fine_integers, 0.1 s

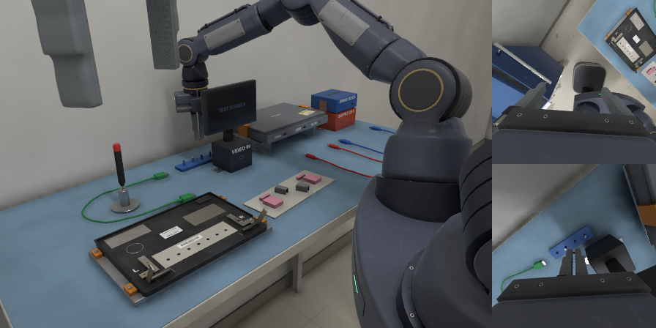R 576 -449 85, 0 0 -100, -90 -43 0, 5. L 366 254 392, 0 0 -100, 0 -100 0, 110. Base. Camera 230 501 435, 20 -89 -40, -98 -21 -2
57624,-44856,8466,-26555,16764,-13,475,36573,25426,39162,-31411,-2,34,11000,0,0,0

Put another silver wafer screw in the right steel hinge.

59433,-42261,10105,-26563,16757,4,0,36580,25421,39160,-31419,-1,15,11000,-9,2,3
